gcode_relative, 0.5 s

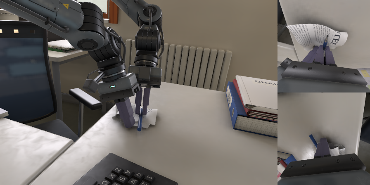R 507 -74 16, 37 -6 -93, -91 15 -38, 0. L 530 -31 33, 6 -54 -84, 100 10 0, 9. Base. Camera 599 -557 291, -14 92 -36, 98 18 7

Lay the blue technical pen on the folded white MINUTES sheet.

T2 G91 G1 X-0.2 Y21.5 Z5.0 A0.0 B0.0 C0.0 S6.2
